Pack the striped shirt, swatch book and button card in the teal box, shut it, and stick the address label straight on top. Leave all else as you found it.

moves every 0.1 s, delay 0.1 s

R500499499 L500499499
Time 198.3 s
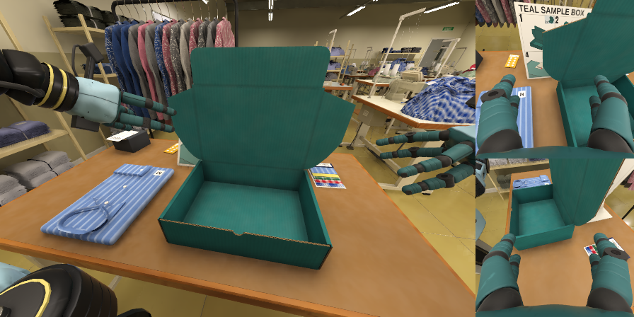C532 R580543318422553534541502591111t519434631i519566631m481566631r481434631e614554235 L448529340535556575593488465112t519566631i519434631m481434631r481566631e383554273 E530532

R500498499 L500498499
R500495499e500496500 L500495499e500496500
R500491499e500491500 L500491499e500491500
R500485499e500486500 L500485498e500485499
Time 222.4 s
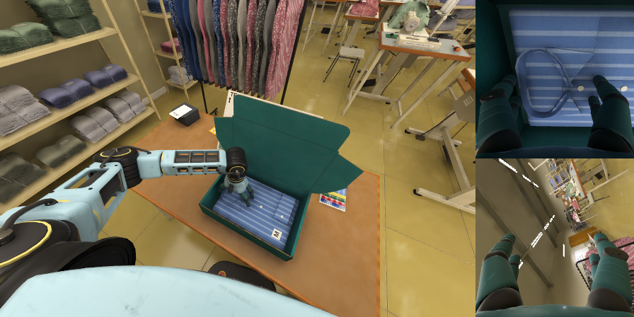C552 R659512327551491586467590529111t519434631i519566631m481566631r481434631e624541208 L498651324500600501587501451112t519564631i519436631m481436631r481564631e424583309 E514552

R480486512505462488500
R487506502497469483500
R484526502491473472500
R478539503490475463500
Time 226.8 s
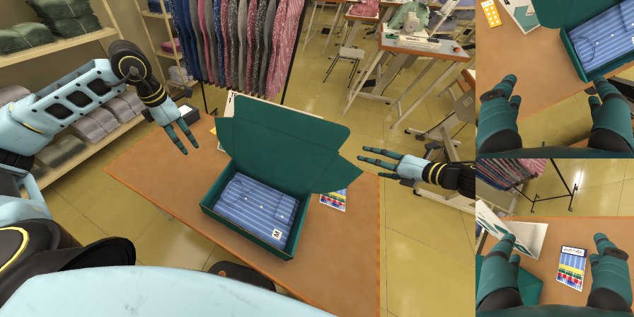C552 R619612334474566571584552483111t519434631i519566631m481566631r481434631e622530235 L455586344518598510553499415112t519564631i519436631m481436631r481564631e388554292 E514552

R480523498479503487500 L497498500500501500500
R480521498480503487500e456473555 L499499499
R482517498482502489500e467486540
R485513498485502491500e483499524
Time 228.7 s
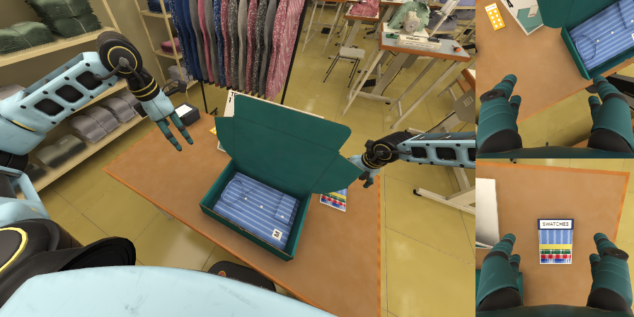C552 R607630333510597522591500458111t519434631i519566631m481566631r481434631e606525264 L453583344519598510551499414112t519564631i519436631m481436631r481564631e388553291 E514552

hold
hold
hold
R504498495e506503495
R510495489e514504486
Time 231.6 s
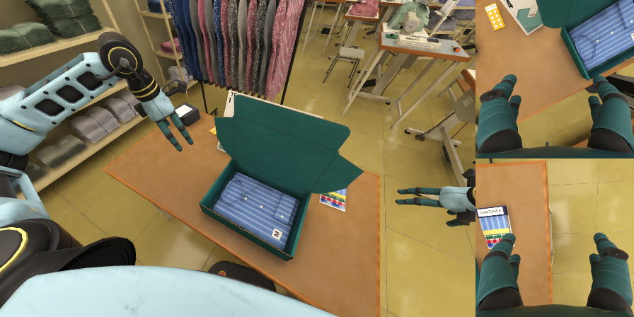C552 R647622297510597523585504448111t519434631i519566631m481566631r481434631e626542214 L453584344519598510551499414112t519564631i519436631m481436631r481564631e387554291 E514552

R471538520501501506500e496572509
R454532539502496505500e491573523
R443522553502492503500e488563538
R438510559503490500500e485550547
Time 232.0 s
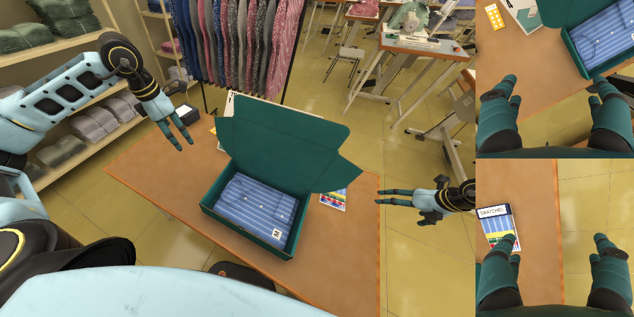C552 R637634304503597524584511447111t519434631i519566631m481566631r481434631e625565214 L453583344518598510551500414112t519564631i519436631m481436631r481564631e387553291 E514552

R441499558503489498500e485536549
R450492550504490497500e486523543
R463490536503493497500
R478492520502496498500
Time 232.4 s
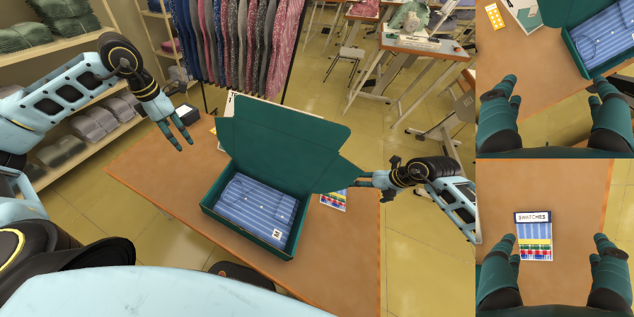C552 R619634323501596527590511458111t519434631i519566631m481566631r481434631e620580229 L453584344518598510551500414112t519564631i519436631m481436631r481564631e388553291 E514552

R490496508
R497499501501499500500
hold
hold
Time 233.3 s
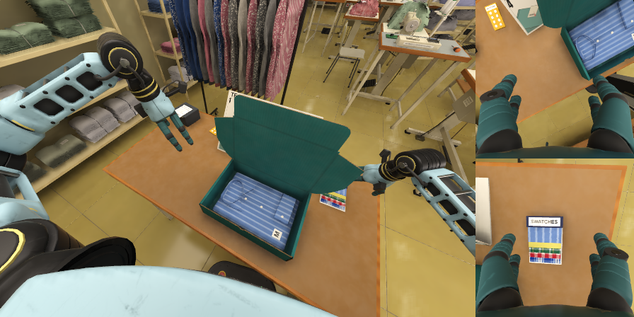C552 R615634327502596528591510461111t519434631i519566631m481566631r481434631e618582235 L453584344519598510551499414112t519564631i519436631m481436631r481564631e387553291 E514552

R484534518497502495500
R484537520497502495500
R485536517497502495500
R490530511498501496500
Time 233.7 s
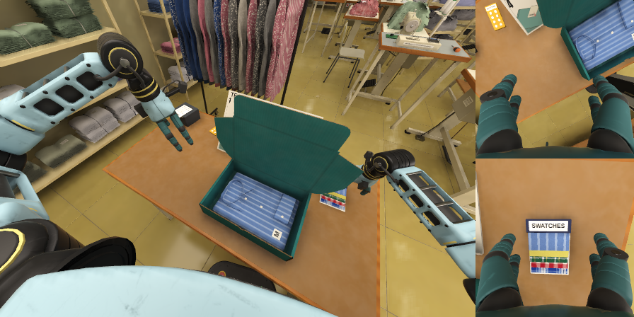C552 R611644332506597524591504459111t519434631i519566631m481566631r481434631e613587243 L453584344518598510551500414112t519564631i519436631m481436631r481564631e387553291 E514552

R494525505
R498520500
R499517499
R500511498
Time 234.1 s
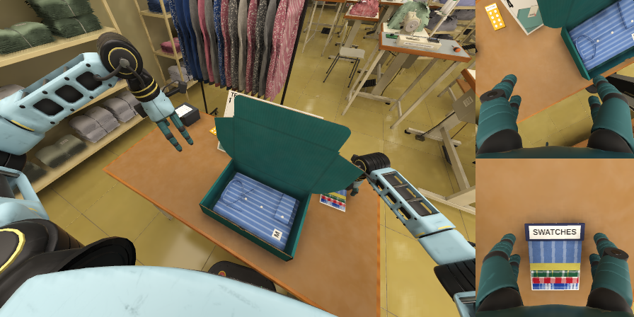C552 R608654335510597522591500458111t519434631i519566631m481566631r481434631e608590247 L453584344519598510551499414112t519564631i519436631m481436631r481564631e387553290 E514552

R500506499500500500500
hold
hold
hold
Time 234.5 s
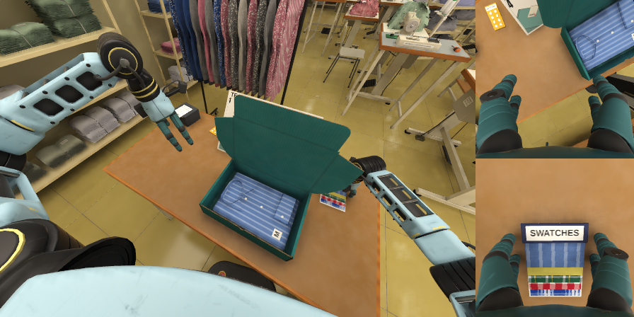C552 R608657335510597522591500458111t519434631i519566631m481566631r481434631e608591247 L453584344519598510551499414112t519564631i519436631m481436631r481564631e387553290 E514552

Rt500506500i500494500m500494500r500506500
Rt500512500i500488500m500488500r500512500
Rt500512500m500488500r500512500
Rt500511500i500489500m500488500r500511500
Rt500504501i500494502m500493502r500506502
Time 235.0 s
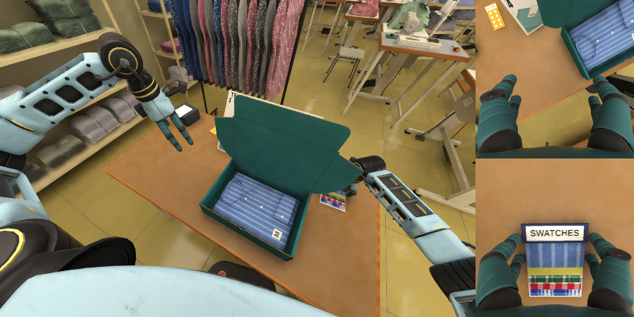C552 R608657336510597522591500458097t519444631i519557631m481558631r481443631e608591248 L453584344519598510551499414112t519564631i519436631m481436631r481564631e388553291 E514552

Rt500504501i500491502m500494502r500506502
R500500499t500508501i500487502m500491502r500508501
R500497499
R500492499
R500480499
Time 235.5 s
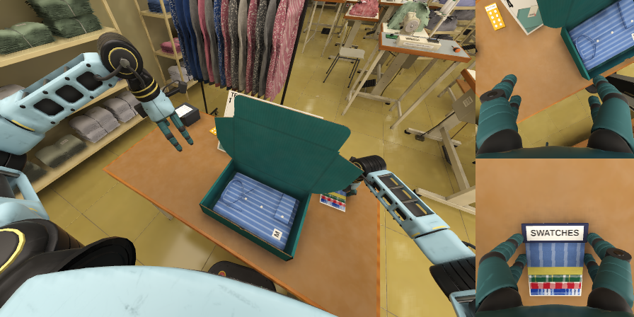C552 R608656335510597522591500458093t519446631i519556632m481554632r481447632e608591248 L453584344519598510551499414112t519564631i519436631m481436631r481564631e388553291 E514552

R500468499i500490501m500491501r500508501
R500459499t500503500i500493500m500489501r500510501
R500455499t500503500i500495500m500488501r500512501
R501462499t500503500i500494500m500487501r500513501
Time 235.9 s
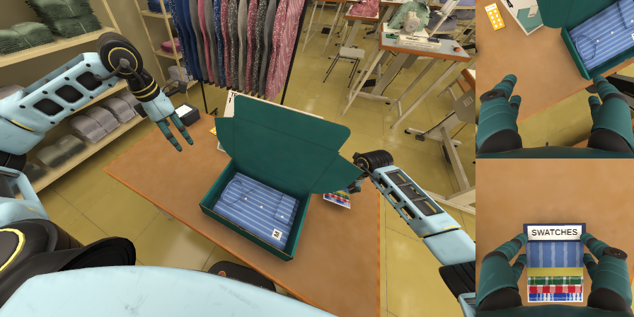C552 R608648335510597522591500458076t519453632i519545633m481553632r481447632e610588247 L453584344519598510551499414112t519564631i519436631m481436631r481564631e387553290 E514552

R500476499t500504500i500493500m500485501r500515501
Ri500491500m500484501r500517501
Rt500506500i500489500m500482501r500518501
Rt500507500i500488500m500481501r500520501
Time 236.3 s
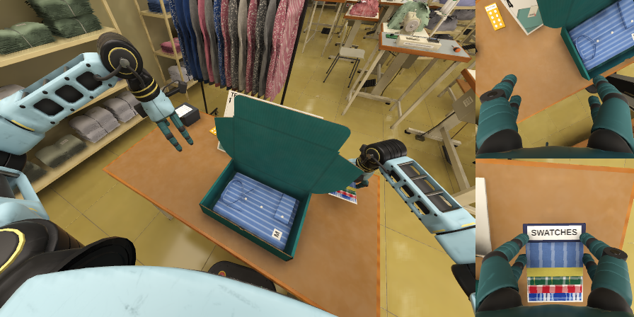C552 R608638335510597522591500458075t519454632i519545632m481552632r481447631e612585247 L453584344519598510551499414112t519564631i519436631m481436631r481564631e387553290 E514552

Ri500486500m500479501r500521501
R504495493t500509501i500484500m500478501r500523501
R509490485500501500500t500510500i500483499m500476500r500524500
R515483470499503500500t500511500i500481499m500475500r500526500
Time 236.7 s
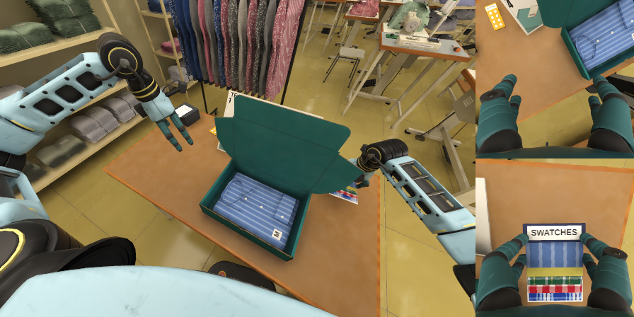C552 R609637334510597522591500458074t519454632i519545633m481552632r481447632e612585246 L453584344519598510551499414112t519564631i519436631m481436631r481564631e387553290 E514552

R519478456497505500500t500512500i500480499m500474500r500527500
R515475444496508500500t500513500i500478499m500472500r500529500
R507476438494511501500t500514499i500477498m500471499r500530499
R494479435493514501500t500515500i500475498m500469499r500532499
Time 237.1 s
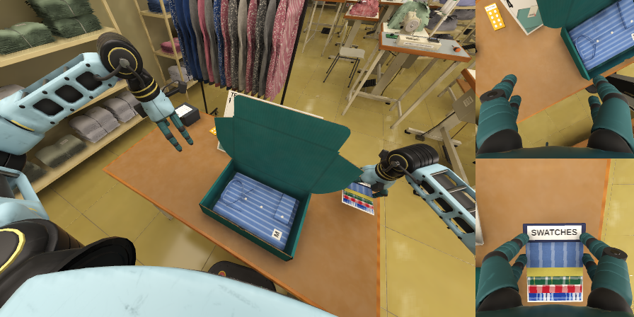C552 R614630320512597519588499452074t519454632i519545633m481552632r481448632e619580236 L453584344519598510551499414112t519564631i519436631m481436631r481564631e387553290 E514552

R482482436491516501500t500516500i500473498m500467499r500533499
R470486439491516501500
R461489444491516501500
R452492450492514501500
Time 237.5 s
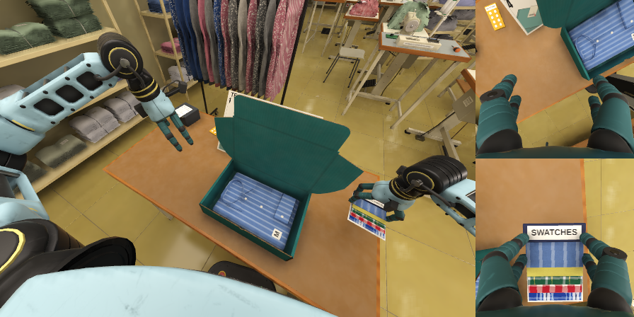C552 R608625299514599509578495437074t519454632i519545633m481552632r481448632e624570222 L453584344519598510551499414112t519564631i519436631m481436631r481564631e387553291 E514552

R445494457493512501500t500519499i500470496m500464497r500537497
R439495466495509501500i500469496m500463497r500538497
R434497476
R431499487499501500500m500464497r500537497e484541535
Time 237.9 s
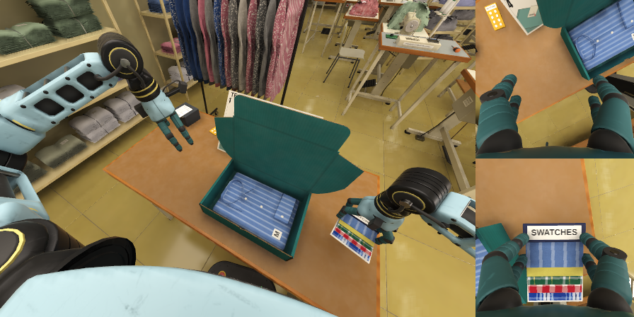C552 R589623286514599501569491428074t519454632i519545633m481551632r481448632e624569220 L453584344519598510551499414112t519564631i519436631m481436631r481564631e388553291 E514552

R430500497501497500500i500470496r500537498e480537548
R430501506503493500500t500518499r500536498e477528557
R431502514505490500500e475517563
R434503522507488500500e473507565
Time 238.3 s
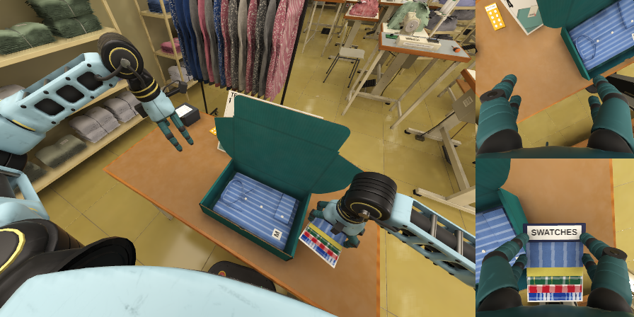C552 R566623285515599503571492430074t519454632i519545633m481551632r481448632e618582234 L453584344518598510551500414112t519564631i519436631m481436631r481564631e388553291 E514552

R437504529508487500500t499517499i500471497m500466498r500535498e471497565
R441506535508486500500e469488563
R444508539507487500500i500473497m500467498r500534498e465488557
R449512543506489501500t500516499
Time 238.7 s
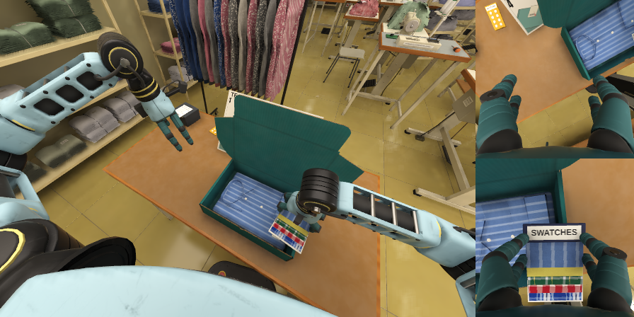C552 R545625295515598514581496441074t519454632i519545633m481552632r481448632e608582257 L453584344518598510551500414112t519564631i519436631m481436631r481564631e388553291 E514552

R453517546505491501500m500468499r500533499
R464527539504493501500i500474498
R476538527t500515500i500475498m500469499r500532499
R489542514502498502500i500476498m500470499r500531499
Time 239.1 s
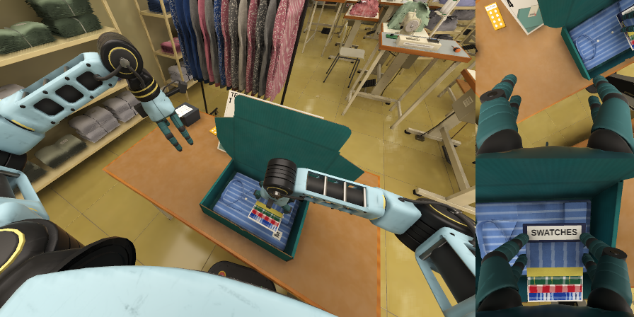C552 R530632310514597519586498450074t519454632i519545633m481552632r481448632e595582271 L453584344519598510551499414112t519564631i519436631m481436631r481564631e388553290 E514552

R496540506t500514500r500530499
R500533501m500471499
R501527499
R501519499i500477498
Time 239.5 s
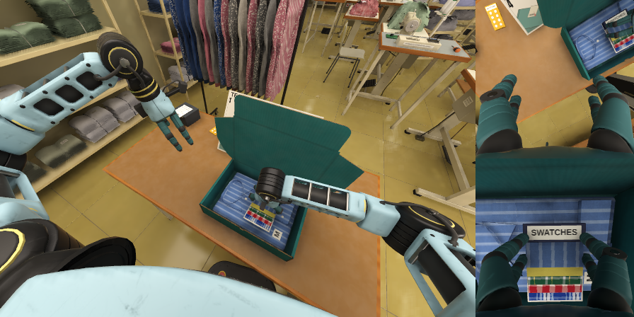C552 R528645313513597520587499450074t519454632i519545633m481552632r481448631e591586271 L453584344519598510551500414112t519564631i519436631m481436631r481564631e388553291 E514552

hold
Rt499513500i500478499m500472499r500529500
hold
R502503499t499512500i500480499m500474500r500527500
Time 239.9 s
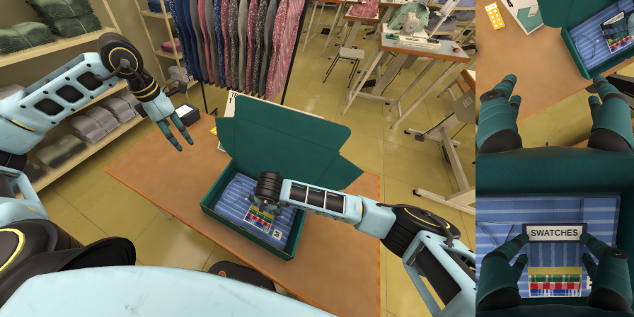C552 R528648313513597521587499451075t519454632i519545632m481552632r481448632e591587271 L453584344519598510551499414112t519564631i519436631m481436631r481564631e388553291 E514552

hold
Rt500508500i500487500m500483501r500517501
Rt500502500i500497500m500496500r500504500
Rt500498500i500502500m500501500r500498500
R501501499t500496500i500504500m500503500r500497500
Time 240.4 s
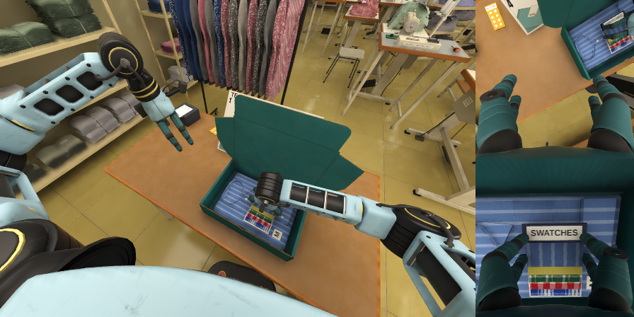C552 R528648313513597521587499451075t519454632i519545632m481552632r481447631e591587270 L453584344519598510551499414112t519564631i519436631m481436631r481564631e388553291 E514552

Rt500490500i500509500m500506500r500494500
Rt500484500i500519500m500513500r500488500
Ri500522498m500511500r500492500
Ri500522496m500504499r500496499
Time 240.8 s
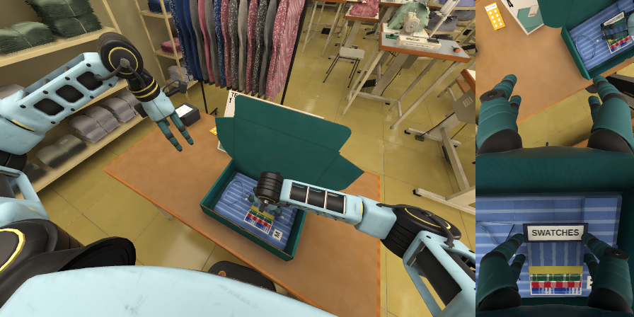C552 R528648313513597521587499451088t519445632i519549633m481559632r481441631e591587270 L453584344519598510551499414112t519564631i519436631m481436631r481564631e388553291 E514552

Ri500515495
Ri500509497r500501500
Ri500505498
Ri500502499m500498500
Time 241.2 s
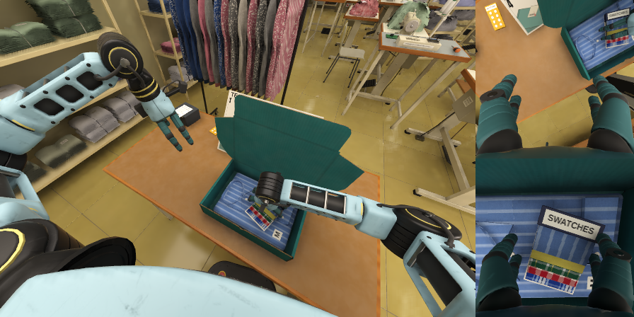C552 R528648313512597521587499451111t519437632i519570629m481564631r481437631e591587270 L453584344519598510551499414112t519564631i519436631m481436631r481564631e388553291 E514552

Ri500498500
Ri500496501m500498501
Ri500494502
Ri500493503
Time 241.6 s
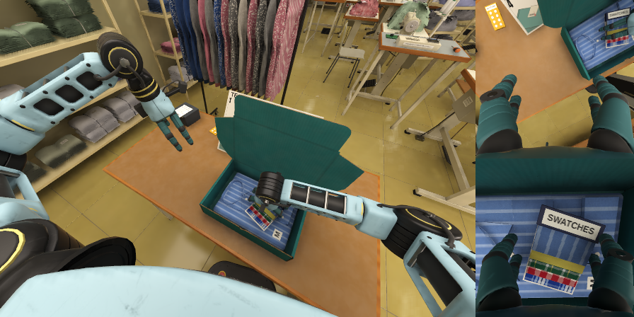C552 R528648313512597521587500451111t519437632i519572628m481564631r481437631e591588270 L453584344519598510551499414112t519564631i519436631m481436631r481564631e388553291 E514552

Ri500492503
Ri500491503
Ri500490503
R501494499i500489503 L494499497
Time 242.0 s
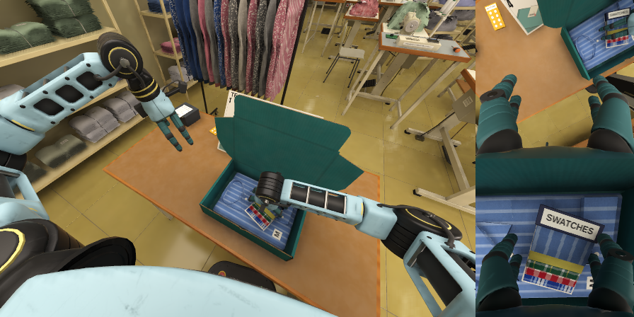C552 R528648313512597521587499450111t519437632i519569629m481563631r481437631e591588270 L453584344519598510551499414112t519564631i519436631m481436631r481564631e388553291 E514552

R501485500i500489504m500501500 L485499493
R501469499i500490503 L469499488
R501454497500499500500i500496502 L455499483
R505446488498496501500i500502500 L445499479
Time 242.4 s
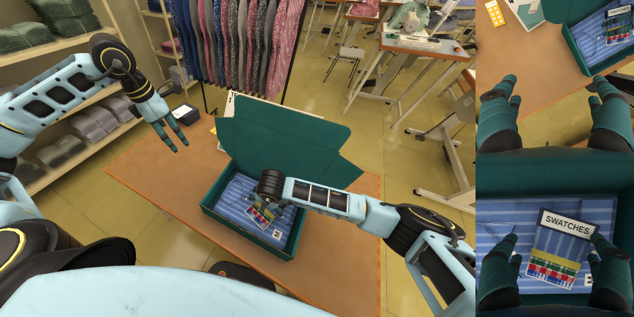C552 R528644312512597521587500450106t519437632i519560632m481563631r481437631e592586270 L448584342519598510551500414112t519564631i519436631m481436631r481564631e385552286 E514552

R512444477495493501500i500504499 L441499478500500501500
R522448468493489502500i500504499 L448498480
R531451464493486501500i500503499e537469485 L459498484
R539456465493483501500e542466477 L475499490
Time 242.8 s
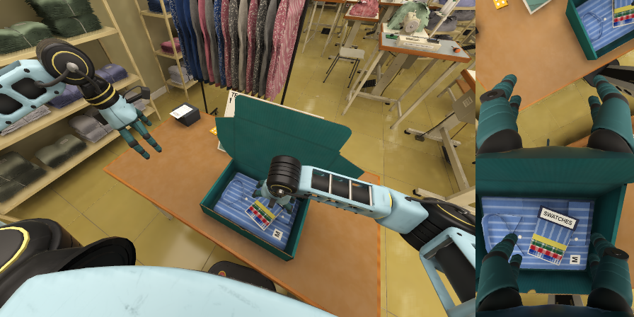C552 R532625307509598518590500456108t519437632i519561632m481563631r481437631e598580270 L430584336519598511551500414112t519564631i519436631m481436631r481564631e378547268 E514552

R546459468493481500500 L487499494
R551463472494480500500
R556466475495479500500
R560471479496478500500
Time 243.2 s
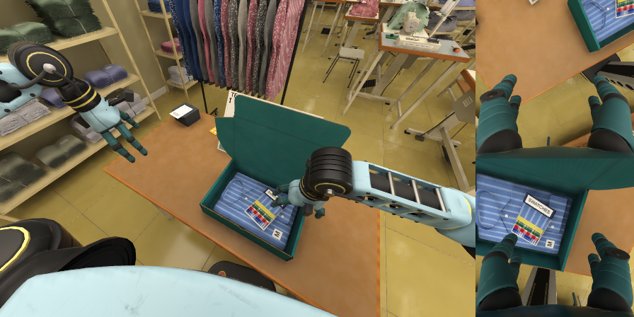C552 R545611296504599513597499476110t519437632i519563631m481563631r481437631e613569260 L423583334519598511551500414112t519564631i519436631m481436631r481564631e376545262 E514552

R563474483497477500500
R565479486498477499500 L501499499
R567483489499477500500
R568489491500477500500
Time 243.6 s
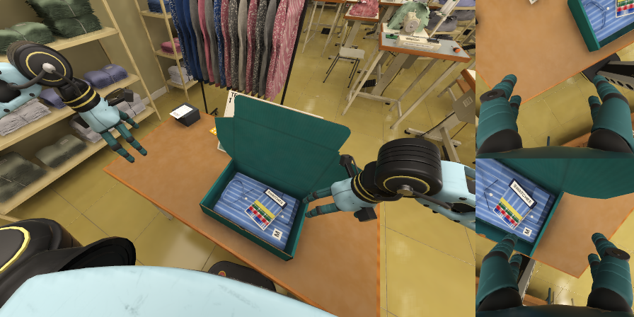C552 R566602290501599511600499503110t519437632i519563631m481563631r481437631e625560238 L423583334518598510551500414112t519564631i519436631m481436631r481564631e376545263 E514552

R569494492502478500500
R569501493503479501500
R569506493504480501500
R567513492505482501500
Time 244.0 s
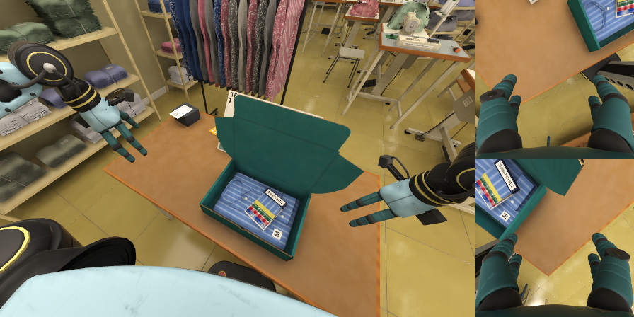C552 R588600288496599512596500529110t519437632i519563631m481563631r481437631e626551214 L423583334518598510551500414112t519564631i519436631m481436631r481564631e376546263 E514552

R564519491505484502500
R554521491505488502500
R543520491504491501500 L500500499
R527514493503495500500
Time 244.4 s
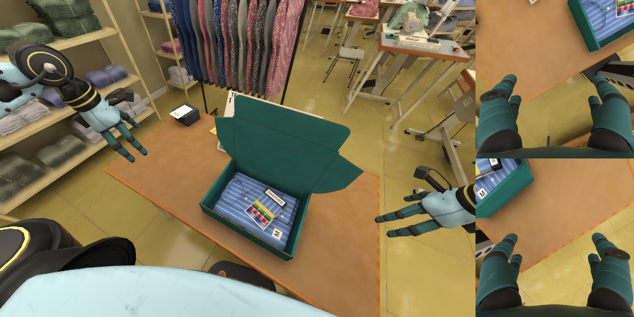C552 R610605286490598516588501547110t519437632i519563631m481563631r481437631e623546201 L423583334518598511551500414112t519564631i519436631m481436631r481564631e376546263 E514552

hold
R504502498
hold
hold
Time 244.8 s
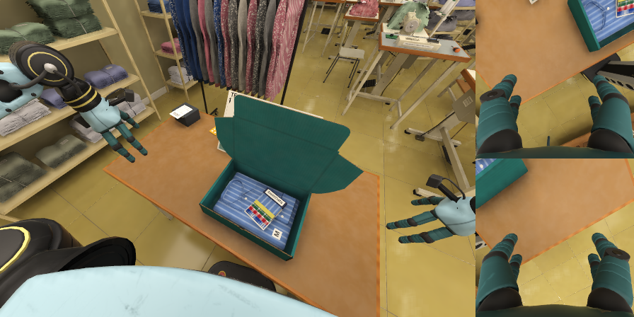C552 R617609284489598518586500551110t519437632i519563631m481563631r481437631e622544199 L423583334518598511551500414112t519564631i519436631m481436631r481564631e376546263 E514552

hold
B500504497
B502512488
B503522477
B505533467
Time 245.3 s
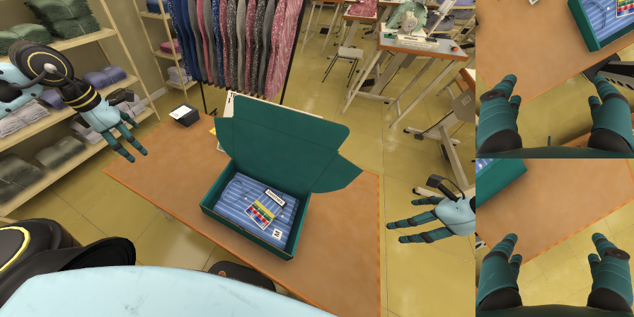C552 R616609285489598518586500551110t519437632i519563631m481563631r481437631e621545199 L422583334518598511551500414112t519564631i519436631m481436631r481564631e375546264 E514552

B507542458
B509550450
B510556444
B511561439
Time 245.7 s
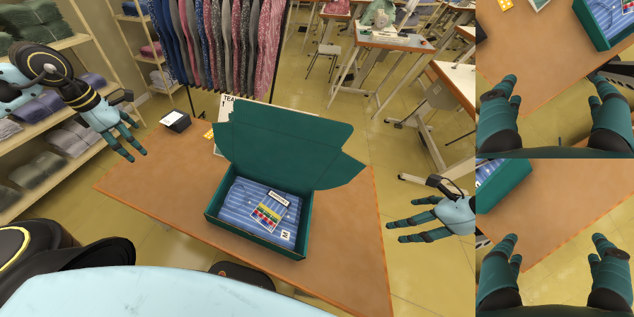C552 R616609285490598518586500551110t519437632i519563631m481563631r481437631e622545199 L422583335518598511551500414112t519564631i519436631m481436631r481564631e376546264 E514552

B511563436
B511563436
B511562438
B511558441
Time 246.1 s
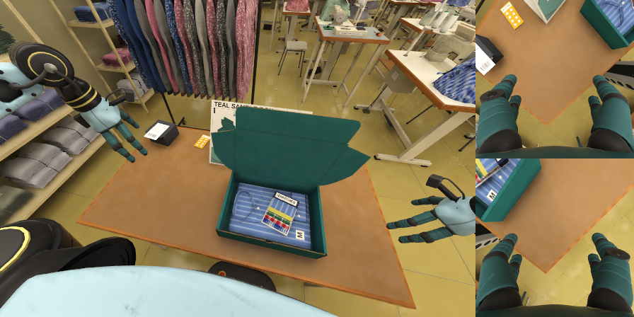C552 R617609284490598518586500550110t519437632i519563631m481563631r481437631e623545199 L423583334518598511551500414112t519564631i519436631m481436631r481564631e377546263 E514552

B510553446
B508546454
B506538463
B504528472
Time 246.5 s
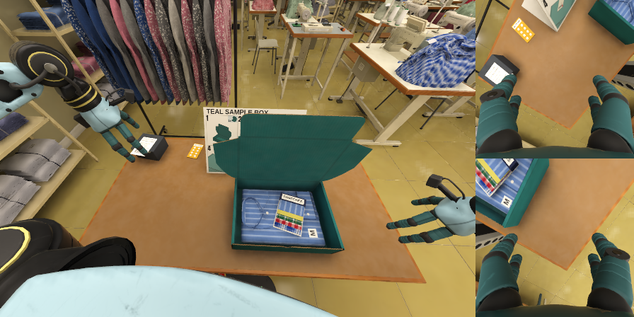C552 R617609284490598518586500551110t519437632i519563631m481563631r481437631e623544198 L423584334518598510551500414112t519564631i519436631m481436631r481564631e377546263 E514552

B502517482
hold
hold
hold
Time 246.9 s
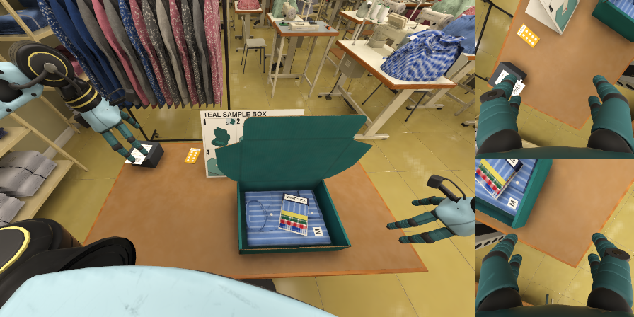C552 R617609284490598518586500550110t519437632i519563631m481563631r481437631e624544198 L423584334518598510551500414112t519564631i519436631m481436631r481564631e378546263 E514552

hold
hold
hold
hold
